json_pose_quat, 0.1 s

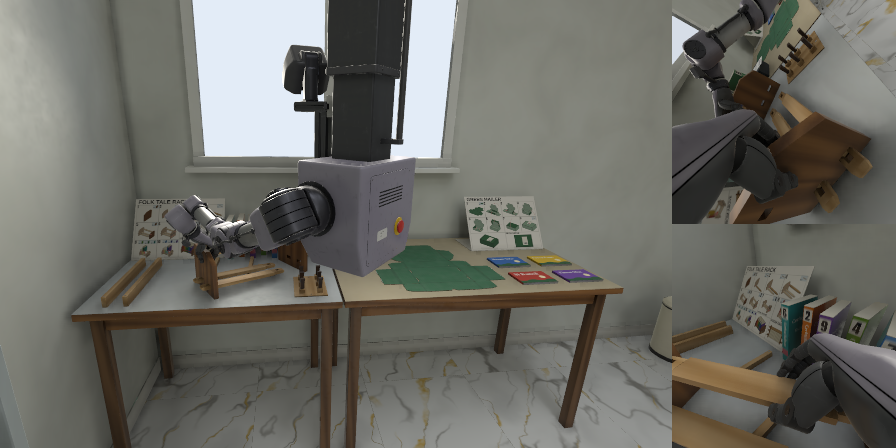R 690 -264 907, 19 55 -82, 95 -32 0, 34, tips 14 22 124, 23 71 125, 5 71 125, -12 43 56, -28 40 51. L 677 -13 911, 37 -10 -92, 39 92 6, 12, tips 15 -29 124, 21 -57 125, 5 -55 125, -11 -53 122, -29 -52 109. Base. Camera -451 766 1438, 54 -79 -28, -82 -57 2
{"right": {"position": [0.690, -0.264, 0.907], "rotation": [0.175, -0.774, -0.556, -0.248], "gripper": 0.034, "thumb": [0.014, 0.022, 0.124], "index": [0.023, 0.071, 0.125], "middle": [0.005, 0.071, 0.125], "ring": [-0.012, 0.043, 0.056], "little": [-0.028, 0.040, 0.051]}, "left": {"position": [0.677, -0.013, 0.911], "rotation": [0.197, 0.203, 0.959, -0.011], "gripper": 0.012, "thumb": [0.015, -0.029, 0.124], "index": [0.021, -0.057, 0.125], "middle": [0.005, -0.055, 0.125], "ring": [-0.011, -0.053, 0.122], "little": [-0.029, -0.052, 0.109]}, "base": [0.000, 0.000, 0.000]}

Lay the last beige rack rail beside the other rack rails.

{"right": {"position": [0.691, -0.258, 0.908], "rotation": [0.176, -0.774, -0.555, -0.249], "gripper": 0.019, "thumb": [0.018, 0.054, 0.113], "index": [0.022, 0.054, 0.121], "middle": [0.005, 0.057, 0.120], "ring": [-0.012, 0.042, 0.056], "little": [-0.027, 0.040, 0.051]}, "left": {"position": [0.675, -0.012, 0.904], "rotation": [0.194, 0.203, 0.960, -0.012], "gripper": 0.000, "thumb": [0.018, -0.062, 0.111], "index": [0.019, -0.038, 0.117], "middle": [0.005, -0.048, 0.122], "ring": [-0.011, -0.048, 0.120], "little": [-0.029, -0.053, 0.109]}}
